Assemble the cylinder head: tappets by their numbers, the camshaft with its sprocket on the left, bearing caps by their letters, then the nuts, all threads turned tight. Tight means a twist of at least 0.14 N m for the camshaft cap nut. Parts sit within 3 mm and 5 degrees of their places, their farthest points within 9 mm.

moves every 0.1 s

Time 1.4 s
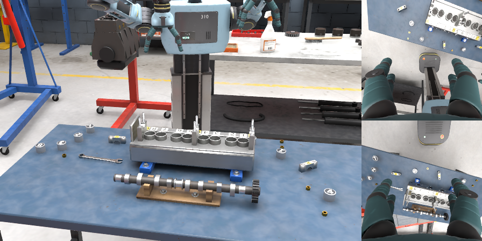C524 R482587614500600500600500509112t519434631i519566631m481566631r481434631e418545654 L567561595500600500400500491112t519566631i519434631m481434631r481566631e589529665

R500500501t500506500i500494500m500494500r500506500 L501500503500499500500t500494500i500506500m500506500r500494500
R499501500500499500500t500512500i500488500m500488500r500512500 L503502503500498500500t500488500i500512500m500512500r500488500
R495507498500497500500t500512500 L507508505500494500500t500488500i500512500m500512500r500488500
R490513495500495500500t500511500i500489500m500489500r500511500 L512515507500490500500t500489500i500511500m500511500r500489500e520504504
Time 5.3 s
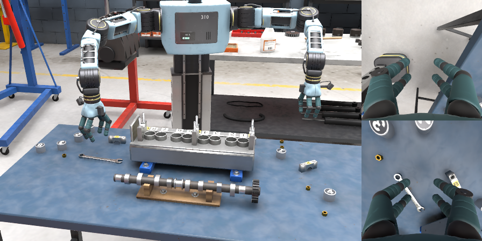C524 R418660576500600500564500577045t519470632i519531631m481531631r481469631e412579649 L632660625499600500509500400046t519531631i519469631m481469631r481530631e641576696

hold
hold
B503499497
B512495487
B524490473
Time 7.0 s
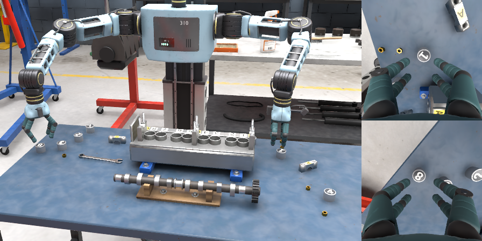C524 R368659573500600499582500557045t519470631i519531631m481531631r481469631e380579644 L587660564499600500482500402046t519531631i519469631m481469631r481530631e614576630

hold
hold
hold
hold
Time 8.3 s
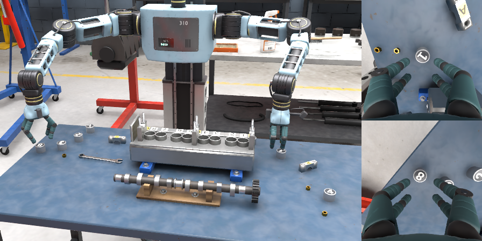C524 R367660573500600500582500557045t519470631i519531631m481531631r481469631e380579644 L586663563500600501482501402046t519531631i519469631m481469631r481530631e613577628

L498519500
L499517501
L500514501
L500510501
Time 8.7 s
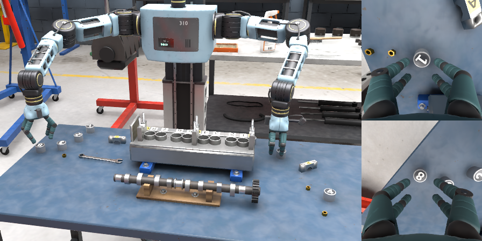C524 R367660572500600500582500557045t519470632i519531631m481531631r481469631e380579644 L585669563500600501482501402046t519531631i519469631m481469631r481530631e611578626

hold
hold
hold
hold
L501496501
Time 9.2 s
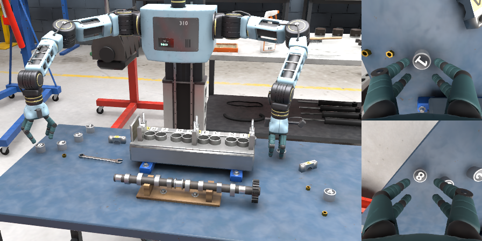C524 R367660573500600500582500557045t519470631i519531631m481531631r481469631e380579644 L585671563500600500482500402046t519531631i519469631m481469631r481530631e611578625

L501492501
L501486502
L501482502
L502479503
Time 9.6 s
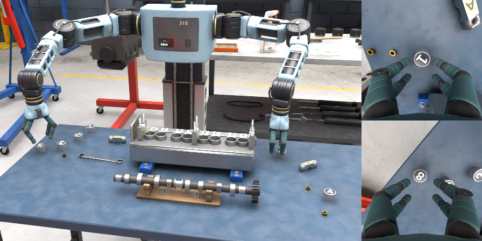C524 R367660572500600500582500557045t519470631i519531631m481531631r481469631e380579644 L586667563500600500482500402046t519531631i519469631m481469631r481530631e612578627

L502478503500501500500
L502481503
L501484502
hold
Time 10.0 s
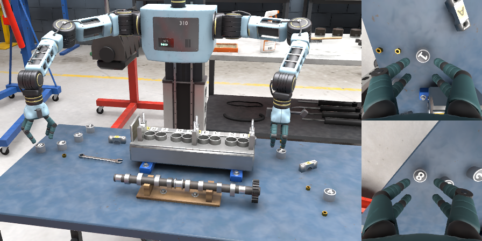C524 R367660573500600500582500557045t519470631i519531631m481531631r481469631e380579644 L586661564500600500481500402046t519531631i519469631m481469631r481530631e613577630

hold
hold
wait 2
L499506501
L498512500
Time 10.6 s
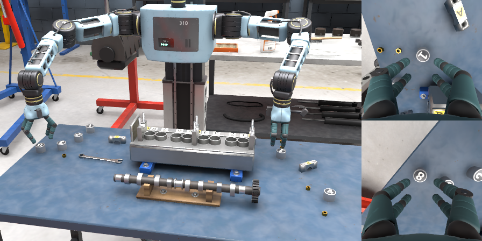C524 R367660573500600500582500557045t519470631i519531631m481531631r481469631e380579644 L586660564500600500481500402046t519531631i519469631m481469631r481530631e614577630

L497518500500499500500
L497520499
L498519500
L499517500
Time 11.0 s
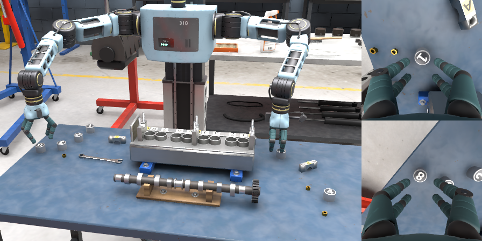C524 R367660572500600500582500557045t519470632i519531631m481531631r481469631e380579644 L585666563500600501482501402046t519531631i519469631m481469631r481530631e612578627

L500513501
L500510501
hold
hold
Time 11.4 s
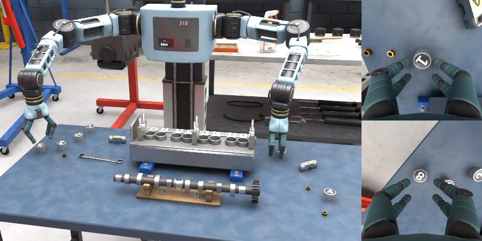C524 R367660573500600500582500557045t519470632i519531631m481531631r481469631e380579644 L585670563500600501482500402046t519531631i519469631m481469631r481530631e611579626

hold
hold
L500500501t500494500i500506500m500507500r500495501
Lt500498499i500503499m500503499r500499500
Lt500494499i500509498m500509498r500492499
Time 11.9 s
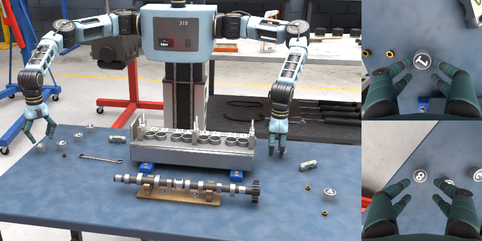C524 R367660573500600500582500557045t519470631i519531631m481531631r481469631e380579644 L585671563500600500482500402039t519528631i519472631m481473631r481528631e611579626

L500500501t500495500i500506500m500506500r500495500
hold
Lt500501501i500500501m500503501r500496501
Lt500499500i500501500m500501500r500499500
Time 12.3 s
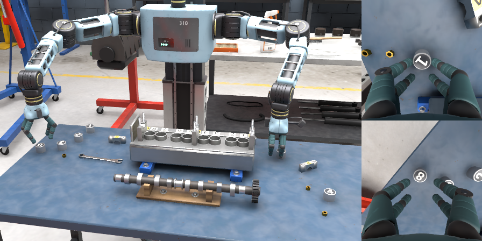C524 R367660573500600500582500557045t519470632i519531631m481531631r481469631e380579644 L585671563500600500482500402033t519525631i519476631m481479631r481522631e611579626

Lt500494498i500509497m500507497r500493498
Lt500489497i500515495m500514495r500487496
L500497501t500487496i500519494m500516494r500484494
L500492501i500518494
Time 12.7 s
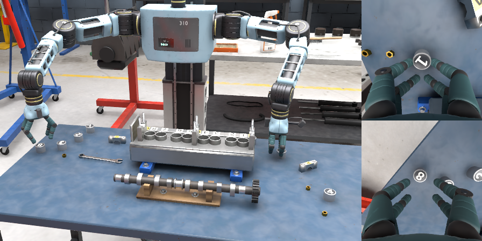C524 R367660572500600500582500557045t519470631i519531631m481531631r481469631e380579644 L585671563500600501482500402029t519523631i519478631m481491627r481510627e611579626

L500485501t500487496i500520493m500508497r500492497
L500478501m500504499
L500469501
L500460501
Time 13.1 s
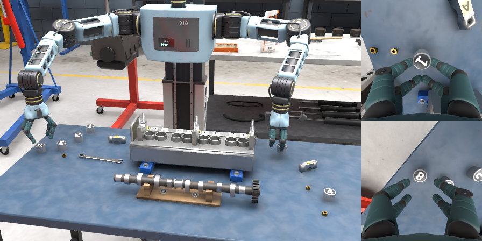C524 R367660572500600500582500557045t519470631i519531631m481531631r481469631e380579644 L585664563499600500482500402029t519523631i519478631m481494626r481507626e612578628

Re501500498 L499451501e505489510
L498444500
L495440499
L491439497
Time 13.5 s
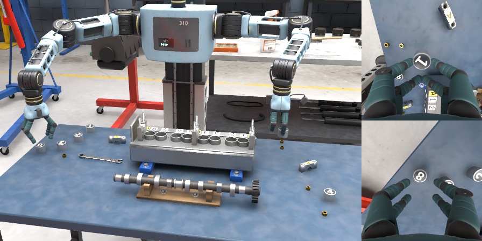C524 R367660573500600500582500557045t519470631i519531631m481531631r481469631e380579644 L584647563499600500482500402029t519523631i519478631m481494626r481507626e615575632

L485440494
L477444491
L468451487
L460459483
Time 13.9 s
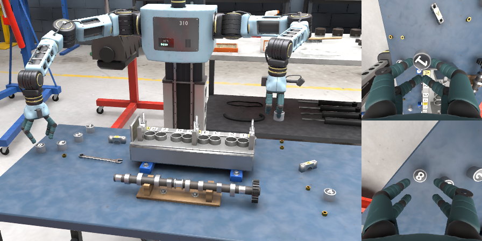C524 R367660573500600500582500557045t519470632i519531631m481531631r481469631e380579644 L579631560499600500482500402029t519523631i519478631m481494626r481507626e613571629

L453468479e473478464
L448477477
L447486476500501500500
L448493477
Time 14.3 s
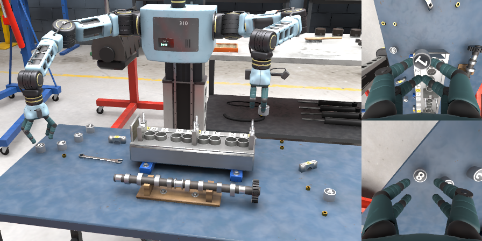C524 R367660572500600500582500557045t519470632i519531631m481531631r481469631e380579644 L561623552500600501482501402029t519523631i519478631m481494626r481507626e604565618

L453501480
L460506483
L470511488
L478513491
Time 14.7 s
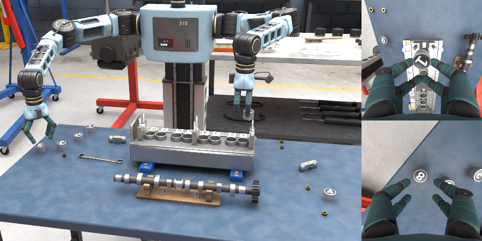C524 R367660572500600500582500557045t519470632i519531631m481531631r481469631e380579644 L549625546500600501481501402029t519523631i519478631m481494626r481507626e594563609

L486514495
L492513497
L496512499
L499509500
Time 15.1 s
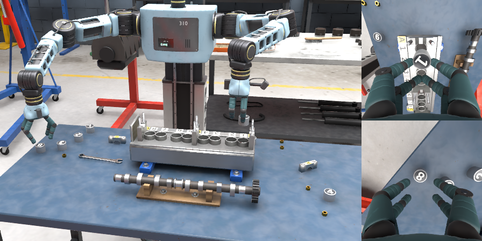C524 R367660572500600500582500557045t519470631i519531631m481531631r481469631e380579644 L546629545500600501481501402029t519523631i519478631m481494626r481507626e591565607

L500507501
L501506501
L501505501
L501504501
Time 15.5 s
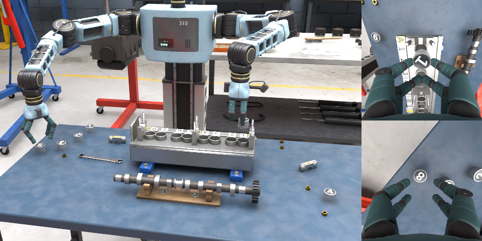C524 R367660572500600500582500557045t519470631i519531631m481531631r481469631e380579644 L546631545500600501481500402029t519523631i519478631m481494626r481507626e591566606

L500503501
L500502502
L500501502
L501501502
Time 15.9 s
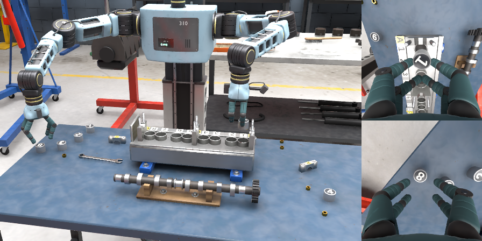C524 R367660572500600500582500557045t519470632i519531631m481531631r481469631e380579644 L546632545500600500481500402029t519523631i519478631m481494626r481507626e591566606

hold
L501500501
hold
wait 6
R500506500 L501506502t500486496i500523492m500505498r500495498
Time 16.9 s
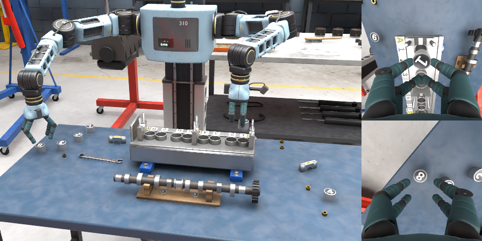C524 R367660572500600500582500557045t519470632i519531631m481531631r481469631e380579644 L546632545500600500481500402029t519523631i519478631m481494626r481507626e591566606

R500512499 L502513503t500483495i500526490m500509496r500491496
R500518499 L502519503i500527489m500509495
R500520499 L502521503i500526489m500508496
R500519499 L502520502t500485495i500525490m500506497r500493497
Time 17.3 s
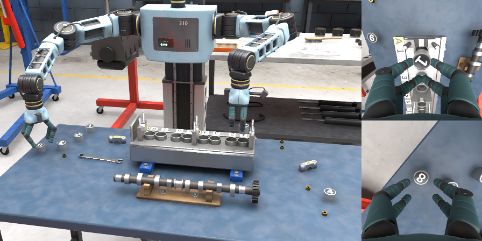C524 R367665572500600500582500557045t519470632i519531631m481531631r481469631e382582642 L546637545500600501481501402028t519522631i519478631m481495626r481507626e592568606

R500517500 L501518502t500486496i500523492m500505498r500495498
R501514501 L501514502t500487496i500522492m500504498r500496498
R500510501 L500510502i500521492m500503498r500497498
L500506501t500488497i500520493m500502499r500498499
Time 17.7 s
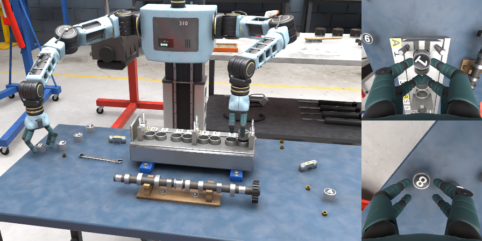C524 R367670572500600500582500557045t519470632i519531631m481531631r481469631e383585641 L547642546500600501481500402029t519522631i519478631m481494626r481507626e592570606

L500504501
L501504501
R501499502 L501503501
L501503502
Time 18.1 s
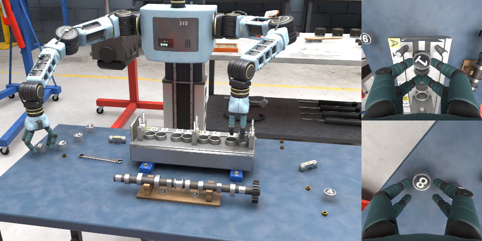C524 R367671571500600500582500557045t519470631i519531631m481531631r481469631e383585641 L546644546500600501481500402029t519523631i519478631m481494626r481507626e591571606

L500504501t500489497i500519494m500501500r500499500
L500505501i500518494
L500507501
L501507501t500490497i500517494m500500499r500500499
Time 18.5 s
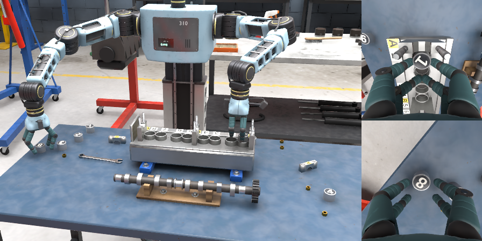C524 R367671572500600500582500557045t519470631i519531631m481531631r481469631e383585641 L546646546500600501481500402029t519523631i519478631m481494627r481508627e591571605

L501507501
R501499501 L501505501i500516495m500499500r500501500
Lt500489497i500519494m500502500r500498500
Lt500487496i500521492m500505498r500495498
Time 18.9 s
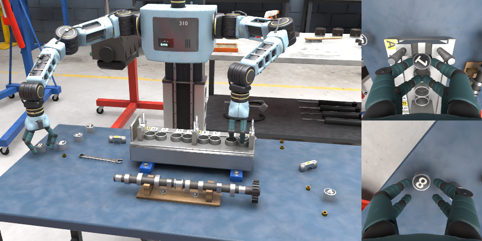C524 R367671572500600500582500557045t519470631i519531631m481531631r481469631e383585641 L547648546500600501481500402029t519523631i519478631m481493627r481508627e591572605

Li500522492
Li500521492m500504498r500496498
Lt500488496i500520493m500502499r500498499
Rt500506500i500494500m500494500r500506500 L500500502t500491497i500515495m500501499
Ri500489500m500489500r500511500 Lt500497500i500505499m500501500r500499500
R500500501t500506500 Lt500501500i500499500m500499500r500501500
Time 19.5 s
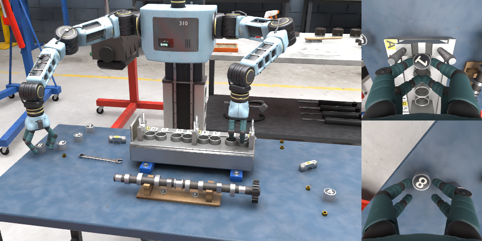C524 R367671572500600500582500557040t519473632i519529631m481529631r481471631e383585641 L546648546500600500481500402029t519523631i519478631m481494626r481507626e591572605

Rt500506500i500495500m500495500r500505500 L500500501t500503500i500497500m500497500r500503500
Rt500504499i500497499m500498499r500502499 Lt500505500i500495500m500495500r500505500
Rt500508497i500490497m500492497r500508497 Lt500509500i500491500m500483503r500516503
Rt500511496i500482494m500486495r500514495 Lm500481504r500517504
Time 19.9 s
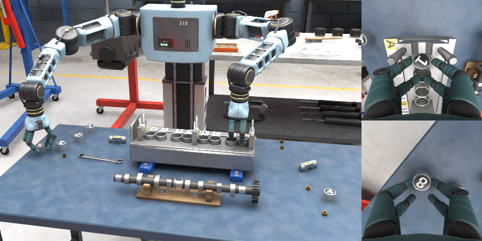C524 R367671571500600500582500557031t519477631i519524631m481520630r481480630e384586640 L546648546500600500481500402040t519528631i519473631m481488627r481513627e591572605

R501500502t500512496i500481493m500485494r500515494 Lt500502500i500497500m500483504r500515504
Rt500513496i500479493m500488496r500512496 Lm500487503r500513503
Rm500494498r500506498 L501501501m500492502r500510502
R501499501 Li500501500r500505501
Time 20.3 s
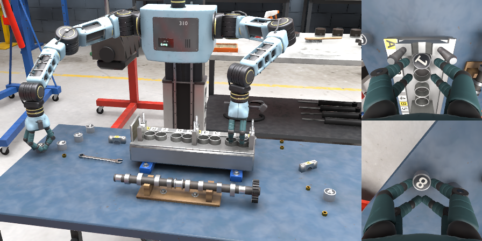C524 R367671572500600500582500557029t519478631i519523631m481507626r481493626e383586641 L546648546500600500481500402046t519531631i519469631m481472631r481528631e591572605

Ri500480493 Lt500499500m500498500r500502500
R501497501 L501496501
R501495501 L501491501
R501490501500499500500 L500481501e500492501
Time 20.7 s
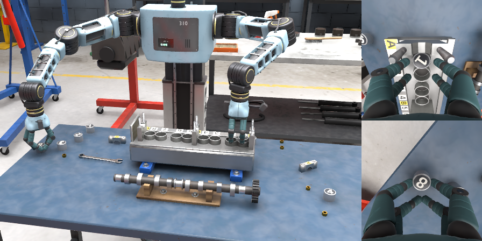C524 R367670571500600500582500557029t519478631i519523631m481507626r481493626e383585641 L546647546500600500481500402045t519530631i519469631m481470631r481530631e591572605

R502484501 L500471502e500488501
R505478501500498500500 L500462502e501484503
R509474501500498500500 L499455503
R516469500500496500500 L496457506
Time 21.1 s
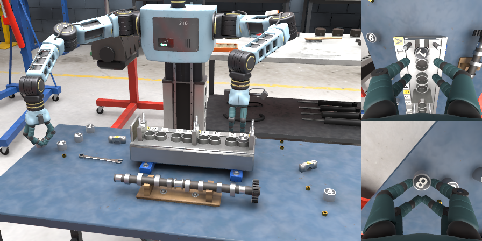C524 R368664571500600500581500559029t519478631i519523631m481507626r481493626e382582642 L546635546500600500481500402045t519530631i519469631m481470631r481530631e592568606

R524466499500495500500 L492464510
R533465498500493500500 L485477517
R542466497500491500500e500481500 L477490525
R550467496500490500500e503481496 L469500533
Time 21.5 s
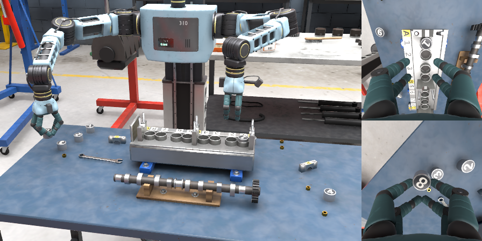C524 R378653570500600499576500565029t519478631i519523631m481507626r481493626e380577644 L541628551500600500481500402045t519530631i519469631m481470631r481530631e593564608

R557467495500489500500e506482492 L461507541
R562468495500488500500e509483489 L455511547
R565468494500487499500 L451512550
R566468494500487499500 L450513552
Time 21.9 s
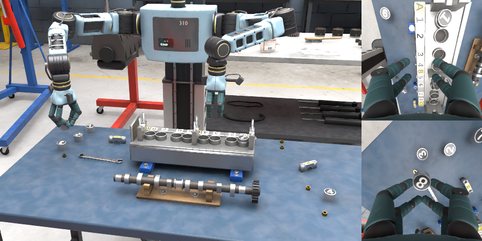C524 R395645568500600499568501573029t519478631i519523631m481507626r481493626e382571642 L529631563500600500481500402045t519530631i519469631m481470631r481530631e591563607

R566469494501487499500 L449514553
R567469495501487500500 L449516554e473498485
R567469495500487500500 L449517553e467499483
R567469495500487500500 L452519551e464499483
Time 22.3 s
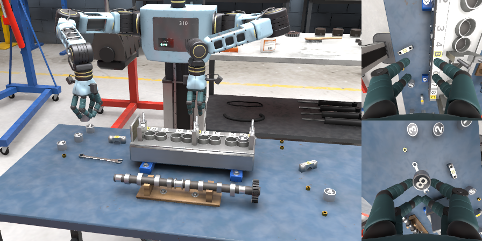C524 R418634566500600500556500583029t519478631i519523631m481507626r481493626e387567636 L511637581500600500481500402045t519530631i519469631m481470631r481530631e584563602

R567470494500488499500 L455520547501499501500
R568472494500488499500e534487475 L460522542
R569475494500487499500e537489475 L468523534
R569479494500487500500e541490475 L476522526
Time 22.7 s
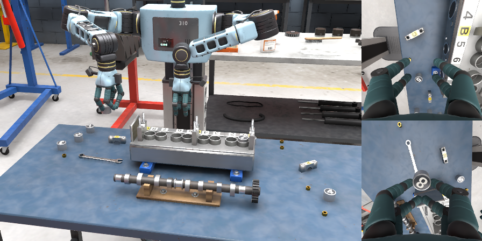C524 R439626563500600500544500590029t519478631i519523631m481507626r481493626e397563629 L499643594500600500482500402045t519530631i519469631m481470631r481530631e572564598

R569482494500487500500e544493476 L484520518
R567487495500487500500e546496477 L491516511
R564492495500487500500e546500480 L496512506
R558498496500488499500e543503483 L498508503
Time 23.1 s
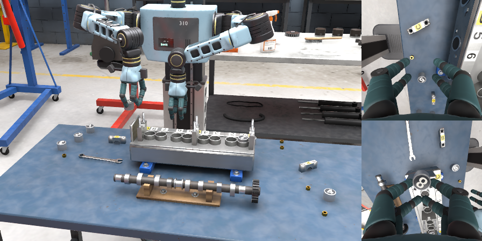C524 R460622561500600501531500595029t519478631i519523631m481507626r481493626e411561622 L496649597500600501482501402045t519530631i519469631m481470631r481530631e567566596

R550504496499490499500
R540509497499491499500
R531512498499493500500 L500500501
R521513499500494500500
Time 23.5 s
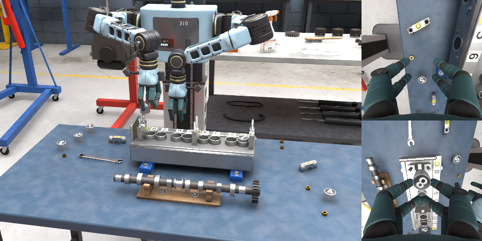C524 R473625560500600500522500598029t519478631i519523631m481507626r481493626e422563618 L495649597500600501482501402045t519530631i519469631m481470631r481530631e567567596

R514514500
R508513501
R503511501499499500500
R501508501
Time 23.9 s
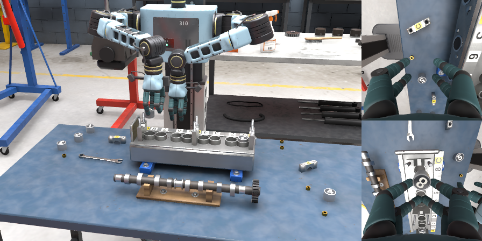C524 R476629559500600500519500598029t519478631i519523631m481507626r481493626e425565616 L496649597499600501482501402045t519530631i519469631m481470631r481530631e567567596

R500506502
R499505502
R499504502
R499504501
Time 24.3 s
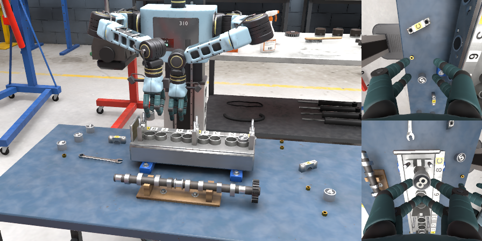C524 R476631559500600500519500598029t519478631i519523631m481507626r481493626e425566616 L496649597499600501482501402045t519530631i519469631m481470631r481530631e567567596

R500503501
R500502501
hold
R500501502
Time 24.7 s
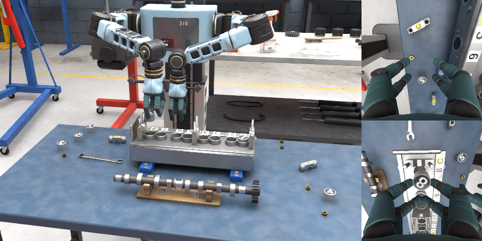C524 R476632559500600500519500598029t519478631i519523631m481507626r481493626e425567616 L496649597500600501482501402045t519530631i519469631m481470631r481530631e567567596

R500500502
hold
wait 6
R499506499
R499513497t500514496i500477491m500496498r500504498
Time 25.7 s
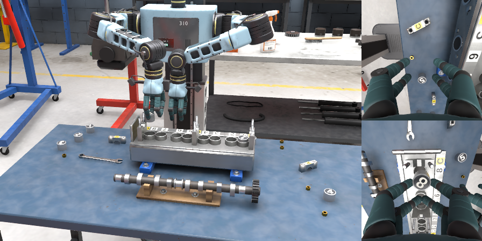C524 R476633559500600500519500598029t519478631i519523631m481507626r481493626e425567616 L496649597500600501482501402045t519530631i519469631m481470631r481530631e567567596

R499520497i500476491m500495498r500505498
R499522498
R499521499i500477491e505510498
R499518500e504507499
